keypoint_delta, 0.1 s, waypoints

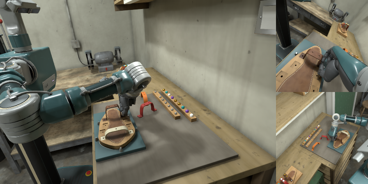R -93 363 594, -17 98 -4, -26 0 97, 1, tips 17 34 107, 19 55 108, 7 45 63, -10 43 56, -22 42 51. Base. Camera 415, -3 41 91, 100 8 0

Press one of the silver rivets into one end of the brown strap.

R500505500499500504501500495t500506497i501494497m500500500r500499500l500500500 B500499500
